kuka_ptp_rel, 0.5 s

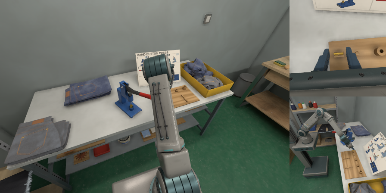R joints 5 49 -25 92 -98 -30 -90, 708 -201 97, 58 3 -82, 5 -100 0, 37. Torso joints 529. Base. Head -18 43. Camera 2 125 745, 69 -22 -69, -31 -95 0

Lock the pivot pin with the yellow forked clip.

PTP_REL {A1 0.85, A2 2.92, A3 1.45, A4 -1.81, A5 2.45, A6 1.03, A7 -2.14}
